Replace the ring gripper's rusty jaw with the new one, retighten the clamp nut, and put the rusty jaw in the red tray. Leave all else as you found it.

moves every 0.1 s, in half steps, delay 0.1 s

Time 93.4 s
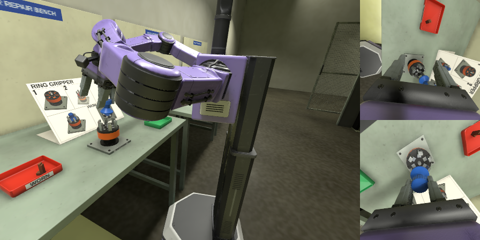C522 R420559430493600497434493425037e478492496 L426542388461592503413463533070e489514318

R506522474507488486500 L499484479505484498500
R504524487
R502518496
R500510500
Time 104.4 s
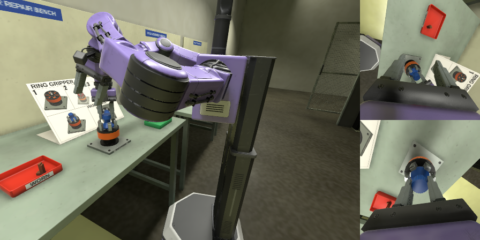C522 R421574427500600500600500510037e477498486 L426540385462592502411463526070e491514317

R501500498501616498500
R500500500500572500500
hold
hold
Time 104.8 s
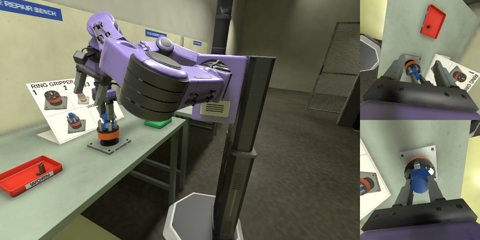C522 R421574427500600500588500452037e478497485 L425540385462592502411463526070e491514317

hold
hold
R500500500500500500515
R500500500500500500510
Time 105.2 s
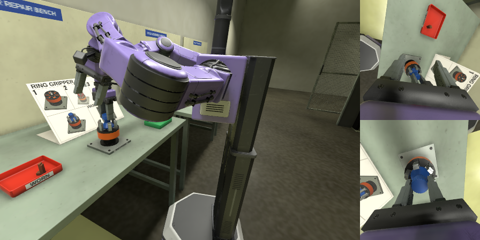C522 R421574427500600500587500450048e478497485 L425540385462592502411463526070e491514317

hold
hold
R502500501500492500500
R502500501500454500500
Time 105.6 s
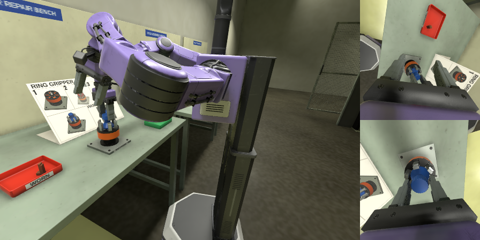C522 R421574427500600500587500451047e478497485 L425540385462592502411463526070e491514317

R500500500500412500500
R500500500500380500500e496504498
R500498500500366500500
R500498500500360500500
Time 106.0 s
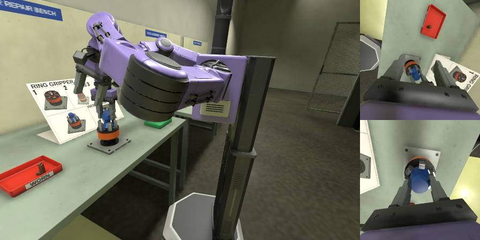C522 R421575427500600500600500509047e477498485 L425540385462592502411463526070e491514317

R500498500500360500500
R500500500500360500500
R500502500500360500500
R500500500500360500500
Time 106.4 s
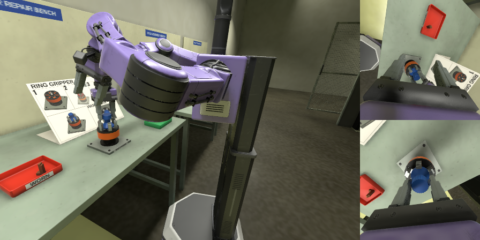C522 R421574427500600500569500572047e477499486 L425540385462592502411463526070e491514317

R500500500500360500500
R500500500500362500500
R502500501500362500500
R501500503500360500500e499500502
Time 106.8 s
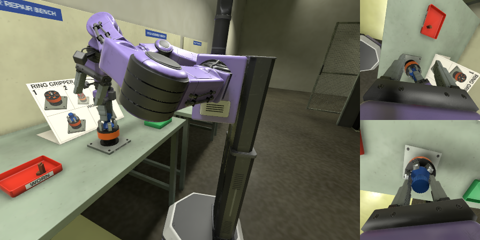C522 R421574427500600500494500600047e476500487 L425540385462592502411463526070e491514317

R500500500500360500500
R500498500500360500500
R500500500500360500500
R500500500500360500500
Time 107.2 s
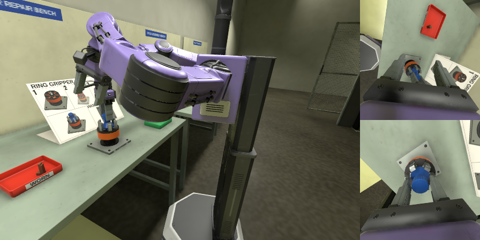C522 R421574427500600500416500555047e476501488 L425540385462592502411463526070e491514317

R500500500500360500500
R500500500500362500500
R500500500500362500500
R500500500501360498500
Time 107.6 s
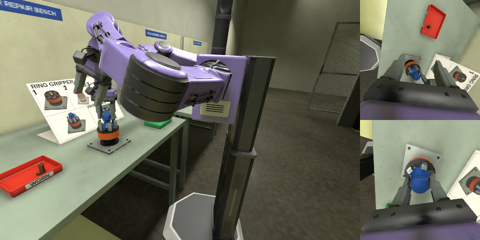C522 R421574427499600500403500476047e475502489 L425540385462592502411463526070e491514317

R502500501501360498500
R502500501501360498500e501498498
R500500500498360499500 Le497506501
R500498500498360499500
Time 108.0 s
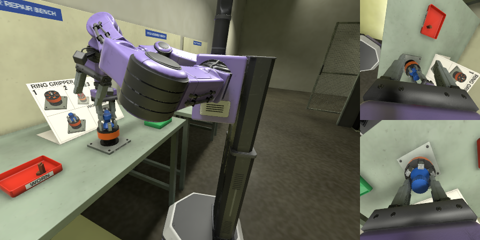C522 R421574427500600500452500412047e475502489 L425540385462593502411463526070e491514317

R500500500500368500500
R500500500500406500500
R500500500
hold
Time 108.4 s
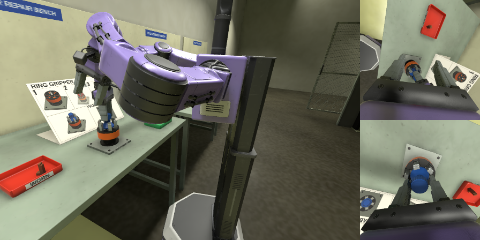C522 R421575427500600500510500401047e475503489 L425540385462592502411463526070e490515317

R500498500500496500460
R500500500500500500460
R500500500500500500463
hold
R500500500500508500500
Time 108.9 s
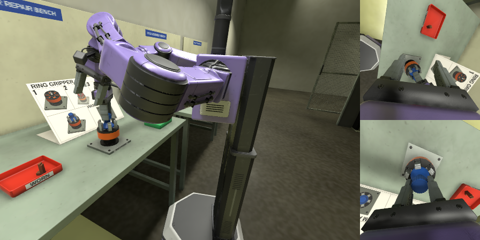C522 R421574427500600500512500401037e475503489 L425540385462592502411463526070e490515317

R500500500500546500500
R500500500500590500500
R501500498500622500500
R501500498500634500500
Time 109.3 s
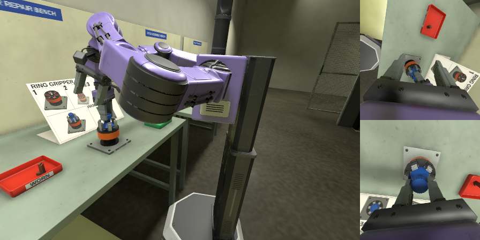C522 R421574427500600500471500404037e475503489 L425540385462592502411463526070e490515317

R501500498500638500500e503492495
R501500498500640500500
R501500498500640500500
R500500500500640500500
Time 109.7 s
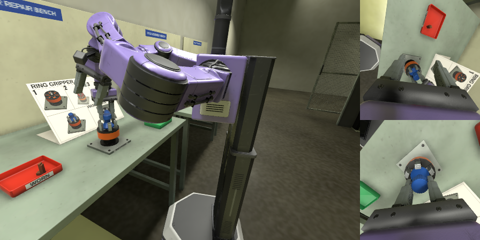C522 R421575427500600500410500456037e475502488 L425540385462592502411463526070e490514317

R500500500500640500500
R500500500500640500500
R500500500500640500500
R501500498500638500500
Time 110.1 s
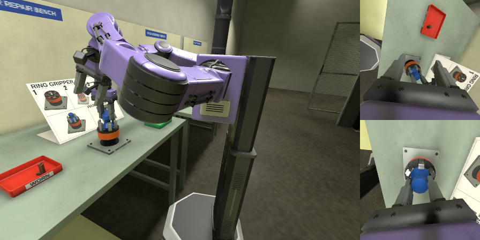C522 R421575427500600500407500536037e476501488 L425540385462592502411463526070e490514317

R501500498500638500500e503492490
R501500498500640500500
R501500498500640500500
R501500498501640498500
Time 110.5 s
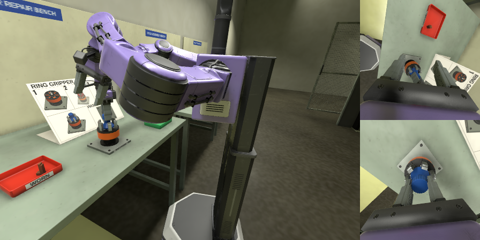C522 R421575427500600500453500589037e476501488 L425540385462592502411463526070e490514317

R500500500501640498500
R500500500500640500500
R500500500500640500500
R500500500500640500500
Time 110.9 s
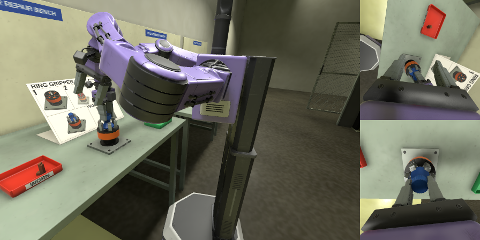C522 R421575427500600500543500590037e476500487 L425540385462592502411463526070e490514317

R500500500500640500500e505490489
R501500498500640500500
R501500498500640500500
R501500498500640500500
